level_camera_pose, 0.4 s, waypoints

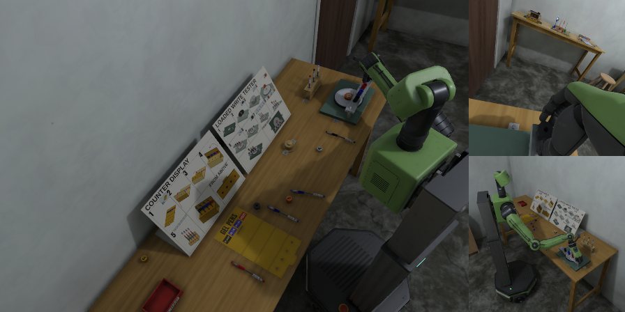R 536 1201 1318, -11 98 15, 80 0 61, 29, tips 13 24 124, 25 67 126, 6 69 125, -10 43 56. Base. Camera 1294, -9 80 59, 99 11 0
R634800579489598515580500561029t500500500i500500500m500500500r500500500 B500500500

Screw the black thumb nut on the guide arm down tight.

R634800580496600504568500573030i499501500m500501501r500499505
